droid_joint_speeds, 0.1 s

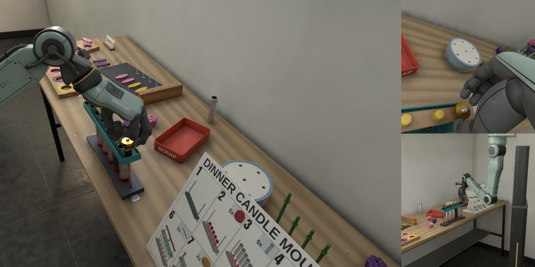R joints 34 2 121 -16 -89 22, 455 -303 216, 0 0 -100, 48 -88 0, 35, tips 20 30 148, 31 84 150, 8 84 150, -13 48 80. Torso joints 832. Base. Camera 41 -715 689, 71 35 -61, 51 -85 11

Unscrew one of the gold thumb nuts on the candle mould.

[-0.04, -0.05, -0.07, -0.09, 0.08, 0.18, 0.69, 0.000, 0.000, 0.000, 0.000, 0.000, 0.000, 0.000, 0.000, 0.000, 0.000, 0.000, 0.000, 0.000, 0.000, 0.000, 0.00]
